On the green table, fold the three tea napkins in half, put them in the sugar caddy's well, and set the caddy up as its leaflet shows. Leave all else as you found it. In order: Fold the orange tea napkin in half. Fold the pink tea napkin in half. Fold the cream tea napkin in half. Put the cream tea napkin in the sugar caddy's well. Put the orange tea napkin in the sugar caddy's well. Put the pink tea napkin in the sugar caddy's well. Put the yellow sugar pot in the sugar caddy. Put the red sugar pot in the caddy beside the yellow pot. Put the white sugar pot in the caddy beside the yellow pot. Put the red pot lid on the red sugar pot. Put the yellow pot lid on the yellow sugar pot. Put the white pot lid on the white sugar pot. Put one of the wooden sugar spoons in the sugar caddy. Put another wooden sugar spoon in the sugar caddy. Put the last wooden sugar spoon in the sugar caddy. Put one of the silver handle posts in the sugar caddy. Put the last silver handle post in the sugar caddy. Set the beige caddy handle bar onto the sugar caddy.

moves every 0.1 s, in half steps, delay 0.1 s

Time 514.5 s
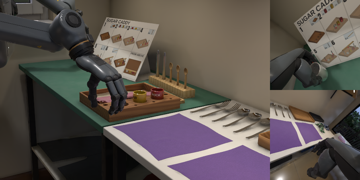C516 R484572473502600499588498452055t516511624i527582625m506583625r484583621e376511454 L429578739493599490447488416042t517484623i526426624m506425624r486458557e344487689

L552504414495512503500
L556504415495514503500
L558502417496516501500
L560500419498518502500
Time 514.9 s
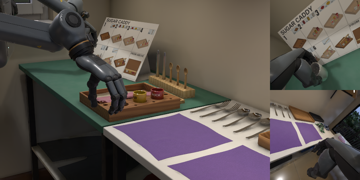C516 R484572473502600499588498452055t516511624i527582625m506583625r484583621e376511454 L442579718489599487439483423042t517484623i526426624m506425624r486458557e348492693

L561500422498518500500
L563500420498520500500
L563500420500520500500
L561500422500520500500
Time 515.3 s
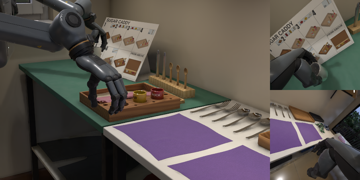C516 R484572473502600499588498452055t516511624i527582625m506583625r484583621e376511454 L456579700487598487429482432042t517484623i526426624m506425624r486458557e356503699

L561498422500520498500
L563498422500520498500e567562510
L563498420500520500500e575556504
L561500420500520500500e576548496
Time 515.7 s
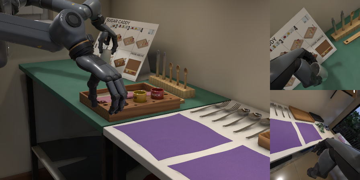C516 R484572473502600499588498452055t516511624i527582625m506583625r484583621e376511454 L469579683486598490419482444042t517484623i526426624m506425624r486458557e369517703

Re500506500 L560500417500520500500e577546488
L548498415500522498500
L531498410501524496500
L513500405499524496500
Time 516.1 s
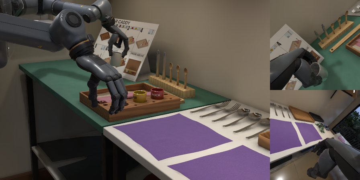C516 R484572473502600499588498452055t516511624i527582625m506583625r484583621e376512454 L482579665484598492412482457042t517484623i526426624m506425624r486458557e386527701

L504498401499526496500
L502500401501526494500
L502500399501526494500
L502500399499526496500e547516474
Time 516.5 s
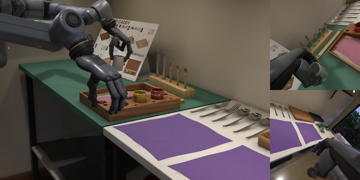C516 R484572473502600499588498452055t516511624i527582625m506583625r484583621e376512454 L484579644486599496404486475042t517484623i526426624m506425624r486458557e395532698

L502498399499528496500e548514472
L502498401501526494500e551516467
L500500400501526494500e552516463
L500500398499526496500t501478496m500511498r500499500
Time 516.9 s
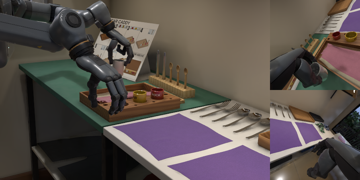C516 R484572473502600499588498452055t516511624i527582625m506583625r484583621e376512454 L485579622489599499401489494042t517484623i526426624m506425624r486458557e406536691

L502498399499526496500
L502498399499526496500
L504500401501526494500
L504502399499524494500
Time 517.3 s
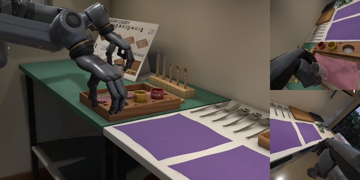C516 R484572473502600499588498452055t516511624i527582625m506583625r484583621e376512454 L486579600492600500401492514042t516483623i526426624m506425625r486457557e417540682

L508506402499522496500e546504439
L510510402499520496500e542502439
L512510403497518493500e539504434
L511514406497516493500
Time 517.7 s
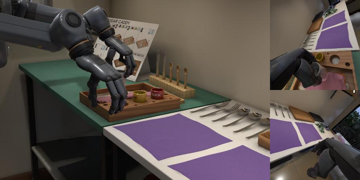C516 R484572473502600499588498452055t516511624i527582625m506583625r484583621e376511454 L487580579496600502405496531042t516483623i526426624m506425625r486457557e428541668

L509520416497514495500
L507526440498510498500
L505528474498504498500
L501522494
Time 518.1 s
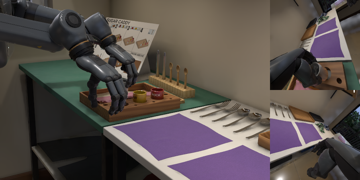C516 R484572473502600499588498452055t516511624i527582625m506583625r484583621e376511454 L490584561499600501409499540042t516483623i526426624m506424625r486457557e433543655

L500510502
hold
hold
hold
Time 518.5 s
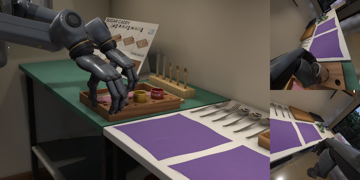C516 R484572473502600499588498452055t516511624i527582625m506583625r484583621e376511454 L490587560500600500409500541042t516483623i526426624m506424625r486457557e433545655

hold
hold
L498500502
hold
hold
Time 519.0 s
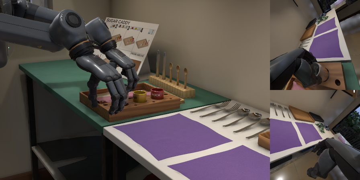C516 R484572473502600499588498452055t516511624i527582625m506583625r484583621e376511454 L490587560500600500409500541042t516483623i526426624m506424625r486457557e433545655

hold
Lt503478496
L500500500
L498504498502500500500
L499508496502500498500
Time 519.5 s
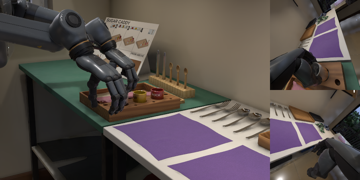C516 R484572473502600499588498452055t516511624i527582625m506583625r484583621e376511454 L490588560500600500409500541042t517483623i526426624m506425625r486457557e433545655

L498510498
L500510500
L500510500
L500510500
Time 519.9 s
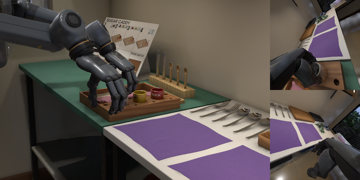C516 R484572473502600499588498452055t516511624i527582625m506583625r484583621e376511454 L490590560501600501409500541042t517483624i526426624m506425625r486457557e433546654

L500510500
L500510500
L500512502
L500512502
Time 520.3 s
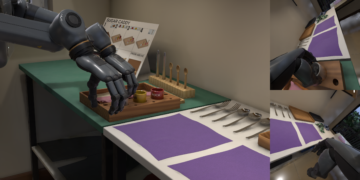C516 R484572473502600499588498452055t516511624i527582625m506583625r484583621e376511454 L490592559501600501409500541042t517483624i526426624m506425625r486457557e433547654

L500510502
L498510500
L500510500
L500510500
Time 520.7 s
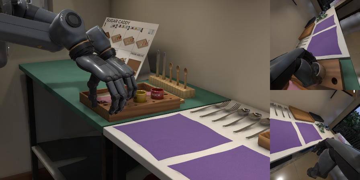C516 R484572473502600499588498452055t516511624i527582625m506583625r484583621e376511454 L489595560500600501409500541042t517483624i526426624m506425625r486457557e432548654

L500510500
L498510500
L498510500
L500512500e500500500
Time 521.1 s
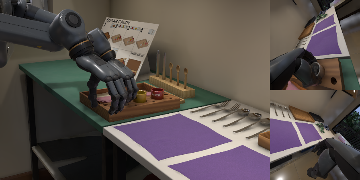C516 R484572473502600499588498452055t516511624i527582625m506583625r484583621e376511454 L489597560501600501409500541042t517483624i526426624m506425625r486457557e432549654

L500498500e500498500
hold
hold
hold
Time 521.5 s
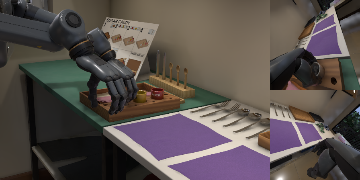C516 R484572473502600499588498452055t516511624i527582625m506583625r484583621e376511454 L490597559501600501409500541042t517484624i526426624m506425625r486457557e432549654

hold
hold
Lt501489499i500505500m500506499
Lt499500500i500501500m500501500
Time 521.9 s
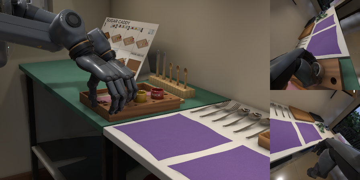C516 R484572473502600499588498452055t516511624i527582625m506583625r484583621e376511454 L489597559501600501409500541042t517484624i526426624m506425625r486457557e432549654

Lt500501500i500499500m500499500
Lt500501500i500498500m500498500
Lt500499500i500499500m500499500
Lt501500500i500499500m500499500
Lt500502500i500498500m500498500
hold
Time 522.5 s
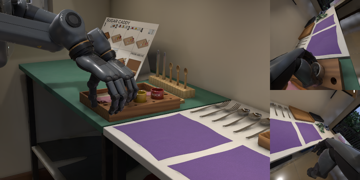C516 R484572473502600499588498452055t516511624i527582625m506583625r484583621e376511454 L489596559501600501409500541047t517486624i526424625m506423625r486457557e432549654

Lt500503500i500496500m500496500r500501502
Lt500501500r500502506
Lm500498499r500503507
Lr500502506
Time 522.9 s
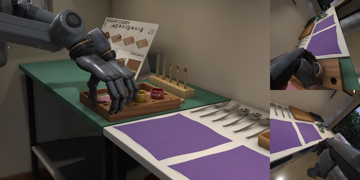C516 R484572473502600499588498452055t516511624i527582625m506583625r484583621e376511454 L489597560501600501409500541053t517488624i527420625m506419625r487459561e432549654

L500494500t500501500i500498500m500499500r500501504
L498482500m500499500r500500503
L498472500i500498500m500499500
L500464500
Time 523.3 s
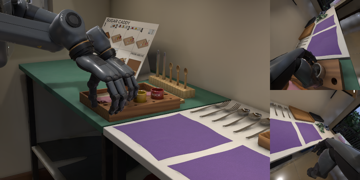C516 R484572473502600499588498452055t516511624i527582625m506583625r484583621e376511454 L489594559501600501409500541055t517489624i527418625m506418625r487460566e432548654

L502468502
L500478500
L500488500
L500494500
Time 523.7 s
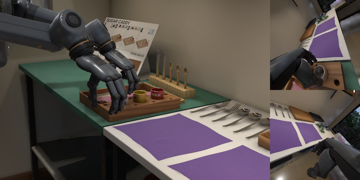C516 R484572473502600499588498452055t516511624i527582625m506583625r484583621e376511454 L489588559501600501409500541056t517489624i527417625m506417625r487460567e433546654

hold
hold
L499494514502498500500
L499486530502496502500
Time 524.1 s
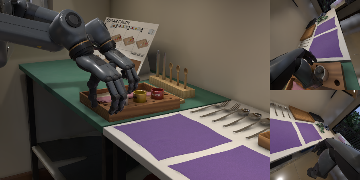C516 R484572473502600499588498452055t516511624i527582625m506583625r484583621e376511454 L489588560500600501409500541056t517489624i527417625m506417625r487460567e433546654

L498474557499490504500
L498468579499486506500
L497472595501482506500i500501500e474482564
L498480601501478506500t500499500e467482567
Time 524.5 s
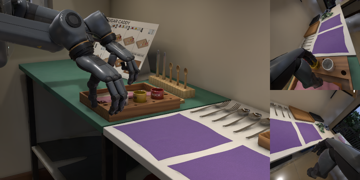C516 R484572473502600499588498452055t516511624i527582625m506583625r484583621e376511454 L489582573497600501406497533056t517489624i527417625m506417625r487460567e430544662

L497488603501476506500m500501500
L497496605501474506500
L499498608501474506500t500494500i500503500m500503500r500500499
L499496608501474504500t500498500i500502500m500502500r500500501
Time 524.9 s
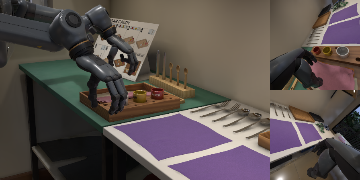C516 R484572473502600499588498452055t516511624i527582625m506583625r484583621e376511454 L488580596493600500401493515054t517488624i527418625m506418625r487460567e422542676

L497496605501476504500t500494500i500503500m500503500r500500499e452482550
L497498605501476506500t500501500i500501500m500501500r500500501
L497498605501474506500t500501500
L493498606501474504500t500500499m500501500
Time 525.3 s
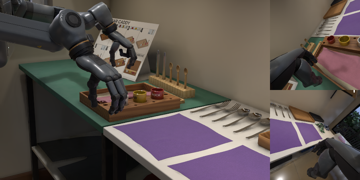C516 R484572473502600499588498452055t516511624i527582625m506583625r484583621e376511454 L487580619489599499401489496048t517485624i526421625m506421625r487460567e411539688

L491498606501474504500t500499500i500501500
L491500606499474504500i500502500m500502500
L491500604499474506500t500495500i500503500m500503500r500500499e450470529
L491500606499474506500t500498500i500502500m500502500
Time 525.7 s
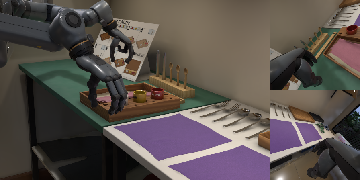C516 R484572473502600499588498452055t516511624i527582625m506583625r484583621e376511454 L485579642487599496404486477046t517484624i526422625m506422625r487460567e399536696

L489498606499474504500t500496500i500502500m500502500
L483498605499474504500t500501500i500501500m500501500
L470498598500476502500t500496500i500502500m500502500
L455500591500478502500t500499500i500502500
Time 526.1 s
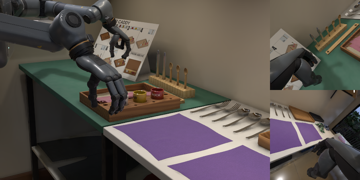C516 R484572473502600499588498452055t516511624i527582625m506583625r484583621e376512454 L482579665484598492411483458041t517481624i526424625m506425625r487460566e387529701

L443500587502478502500t500496500i500502500m500502500
L438500584502478500500t500499500i500502500
L434500581500480500500t500496500i500502500m500502500
L434500583500480500500t499500500i500502500
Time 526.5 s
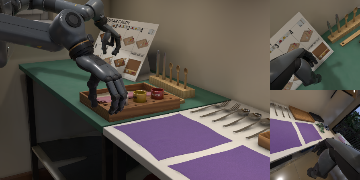C516 R484572473502600499588498452055t516511624i527582625m506583625r484583621e376512454 L470579684486598490419483444036t517478624i526427625m506427625r487460566e371520704

L434500583500478500500t500501500
L434500581500478500500t500501500i500502500m500502500
L434500583500480500500t500496500
L435500586500480500500t500498500i500502500m500502500
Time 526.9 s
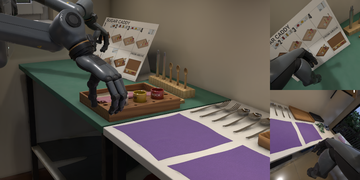C516 R484572473502600499588498452055t516511624i527582625m506583625r484583621e376512454 L455579702488599488429483432033t517478624i526429625m506429625r487460566e357504700

L437498586500480500500t500494499i500503499m500503499
L437498586502480500500t500500499i500501500m500501500
L439496586504484499500t500501500e476470477
L443496589505486497500t500502501m500500501e479476480
